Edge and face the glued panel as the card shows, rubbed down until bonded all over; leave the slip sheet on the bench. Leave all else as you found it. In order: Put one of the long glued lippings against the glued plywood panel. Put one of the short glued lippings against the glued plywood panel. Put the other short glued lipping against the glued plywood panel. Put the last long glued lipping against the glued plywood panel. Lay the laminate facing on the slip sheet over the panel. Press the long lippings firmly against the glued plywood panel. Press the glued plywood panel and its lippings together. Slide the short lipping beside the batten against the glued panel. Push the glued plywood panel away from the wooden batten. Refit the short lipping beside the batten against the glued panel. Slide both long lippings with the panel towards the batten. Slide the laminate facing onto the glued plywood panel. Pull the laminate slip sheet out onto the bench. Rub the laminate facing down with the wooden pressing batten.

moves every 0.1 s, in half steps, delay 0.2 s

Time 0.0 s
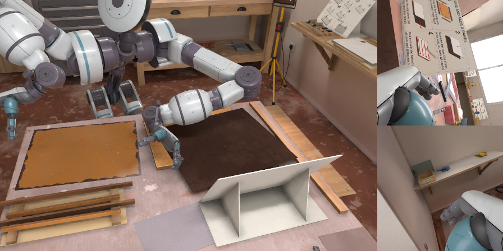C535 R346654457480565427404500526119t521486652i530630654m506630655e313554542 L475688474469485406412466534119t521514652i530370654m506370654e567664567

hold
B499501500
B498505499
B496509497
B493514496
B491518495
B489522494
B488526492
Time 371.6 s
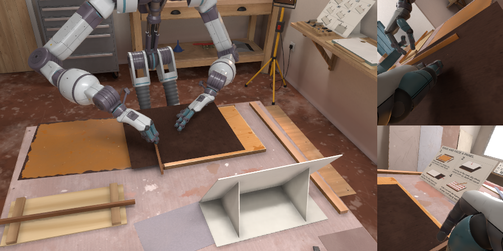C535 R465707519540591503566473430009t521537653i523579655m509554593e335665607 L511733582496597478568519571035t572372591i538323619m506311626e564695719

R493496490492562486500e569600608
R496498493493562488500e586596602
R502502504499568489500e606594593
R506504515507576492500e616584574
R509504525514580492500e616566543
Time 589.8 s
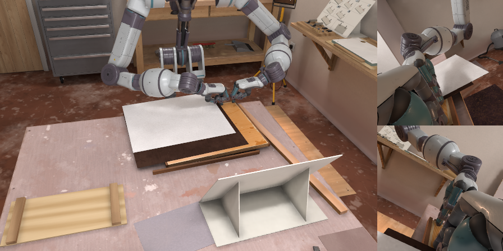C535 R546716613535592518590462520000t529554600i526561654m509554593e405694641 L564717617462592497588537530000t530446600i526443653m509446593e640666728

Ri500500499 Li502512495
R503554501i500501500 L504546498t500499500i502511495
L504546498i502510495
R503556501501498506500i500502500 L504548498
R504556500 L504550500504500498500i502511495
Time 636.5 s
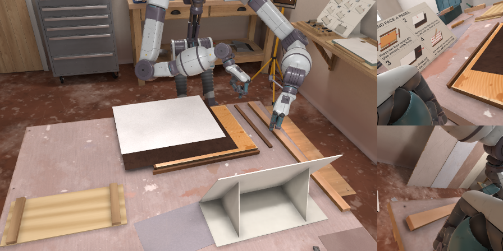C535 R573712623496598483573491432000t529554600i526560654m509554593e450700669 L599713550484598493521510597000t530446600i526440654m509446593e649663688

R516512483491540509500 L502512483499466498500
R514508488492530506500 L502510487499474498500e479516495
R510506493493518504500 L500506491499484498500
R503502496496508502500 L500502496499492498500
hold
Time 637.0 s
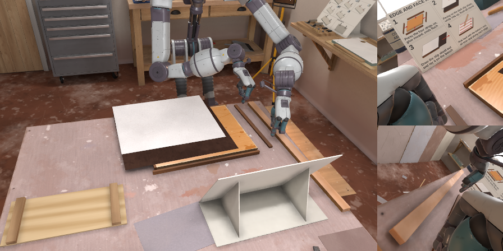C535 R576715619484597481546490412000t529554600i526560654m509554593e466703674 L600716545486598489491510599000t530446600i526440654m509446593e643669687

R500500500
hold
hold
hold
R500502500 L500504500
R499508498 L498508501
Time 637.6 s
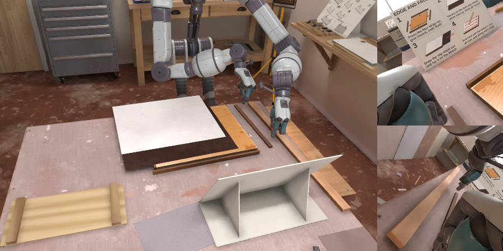C535 R576715618483597480544489411000t529554600i526560654m509554593e466703674 L600717545487598488489511599000t530446600i526440654m509446593e643669687

R499514498 L498512501
R499516498 L498516501
R499516498 L498518501
R499516498 L498518501
R499516498500502500500 L500516500
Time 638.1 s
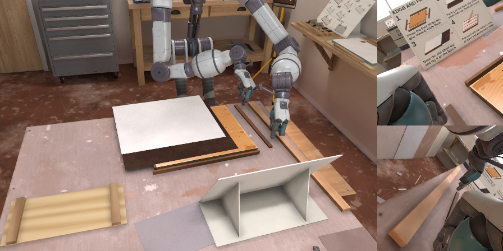C535 R576719618483597480544490411000t529554600i526560654m509554593e465703675 L600720545487598488489510599000t530446600i526440654m509446593e642670687

R499516498 L500516500
R499514498 L500514500
R499510498 L498510501
R499504498
hold
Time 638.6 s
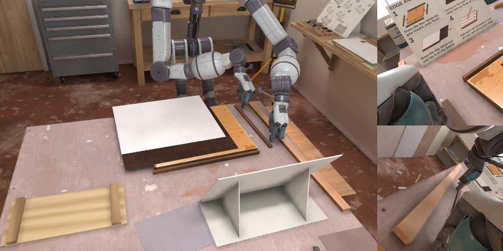C535 R576722618483597480543490410000t529554600i526560654m509554593e465703676 L600724545487598488489510599000t530446600i526440654m509446593e641671688

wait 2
R500502500 L500502500
L500504500
R500504500 L499504498
L499504498
R500506500 L500506500
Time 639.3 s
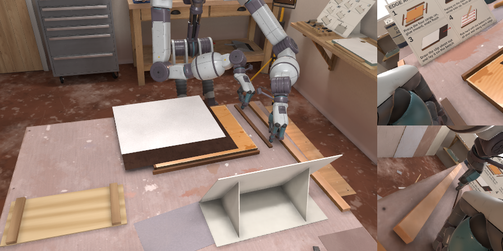C535 R576723617483597480543489411000t529554600i526560654m509554593e465703676 L599724545487598488489511599000t530446600i526440654m509446593e640672688

R499508498 L500508500
R497510499 L500510500
L500512500502500499500
hold
hold
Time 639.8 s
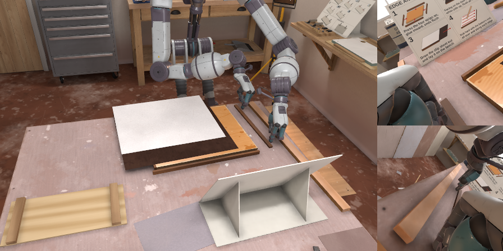C535 R576723617483597480543489411000t529554600i526560654m509554593e464703676 L599724545487598488489511599000t530446600i526440654m509446593e640672688

R496510497e492500493 L497512499
R494510497 L494512497
R490510494i500499500 L491512496
R488510495 L489510497
R488510495 L489510497
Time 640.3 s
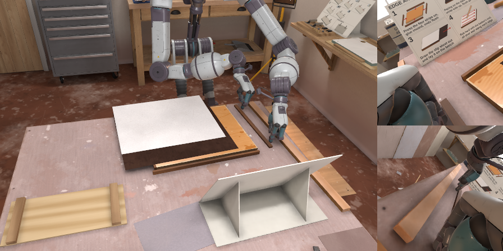C535 R575723617483597480544489411000t529554600i526560654m509554593e463703675 L599724545487598488489511599000t530446600i526441653m509446593e640672687

R488510495 L489510497
R488510495 L487510498
R486510494 L486510496i500499500
Ri500499500 L486510496
hold
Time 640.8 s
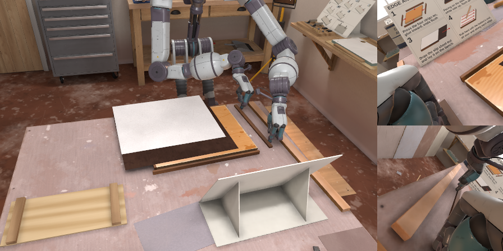C535 R575723617484597480544489411000t529554600i526560654m509554593e462703675 L598725545488599488489511599000t530446600i526442653m509446593e639672687

Li499497501
hold
L486510499
R484510491i499500500 L483512498
R481510490 L478512496i500497501
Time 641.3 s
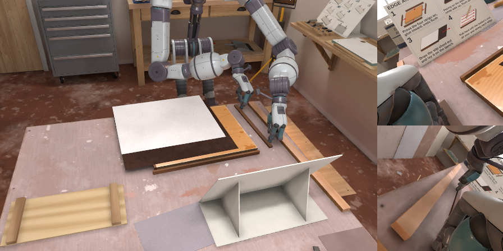C535 R575723617484597480544489411000t529554600i526559653m509554593e462703675 L598724545488599488489511599000t530446600i526441653m509446593e639672686

R478510489 L476512497
R475510486 L471512497
R474510485 L469514496i500497501
R471512484i499501500 L468514495
L468514495
hold
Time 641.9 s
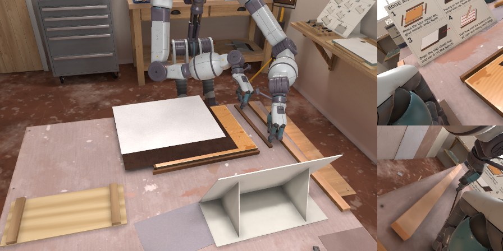C535 R575723617485597480545489411000t529554600i526559653m509554593e461703675 L598724545488599488488511599000t530446600i526441654m509446593e638673686

R472510486i499502501
Ri499503501
L466514496i500497501
R469512485 L463514495
R468512483 L460514494i500497501
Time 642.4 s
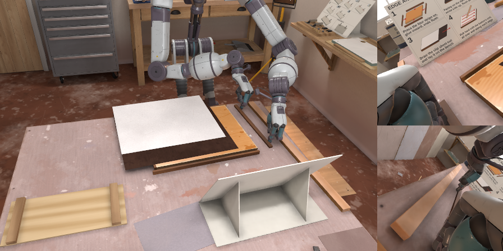C535 R574723617485597480545489411000t529554600i527559654m509554593e460703675 L598724545488599488488511599000t530446600i526440654m509446593e638673686

R467514481i498502500
R467514481 L458514493
R465514480 L456514494
R463514481 L453514493
R461514482i498501501 L453514493
R460514480 L452514494
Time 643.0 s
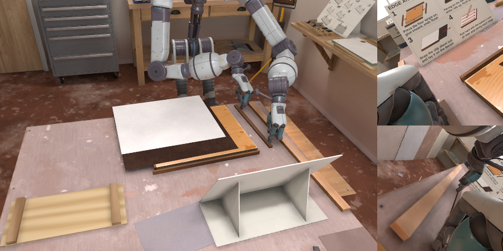C535 R575723617486597480545489411000t529554600i526559653m509554593e460703675 L598724545489599488488511599000t530446600i526440654m509446593e638673686

hold
Ri498499500
Ri498500500
Ri497502500
Ri497503501
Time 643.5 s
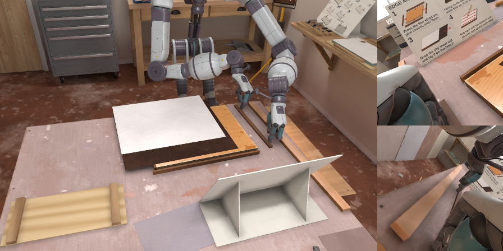C535 R575723617486597480545489411000t529554600i526558653m509554593e460703675 L598724545489599488487511599000t530445600i526440654m509446593e637673686

hold
Ri497504501 L452514491
L451514492i500499500
R459514479i497504501
L448514492
Ri497505501 L446514492i500499500
